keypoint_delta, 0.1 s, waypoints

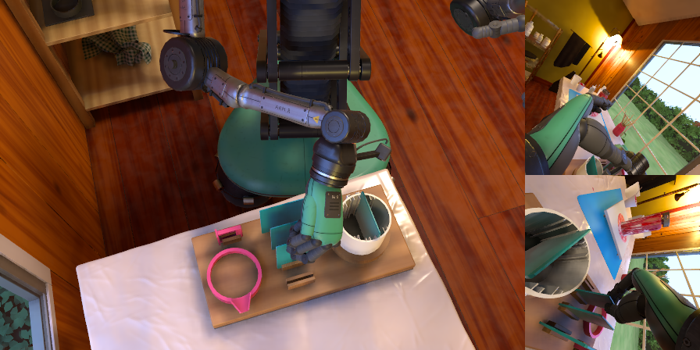R 30 848 281, -57 81 -14, 26 1 -97, 0, tips 15 38 124, 23 51 126, 6 52 124, -10 41 63, -21 39 57. L 303 574 442, -92 13 -36, -34 17 93, 96, tips 15 12 123, 21 -106 124, 4 -106 125, -13 -107 122, -28 -104 102. Camera 1716, -3 90 44, 100 3 0

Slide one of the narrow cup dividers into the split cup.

R500495500500499501500499501t502516494i499494497m500497498r500500496l501501497 L500499500500501501500501501
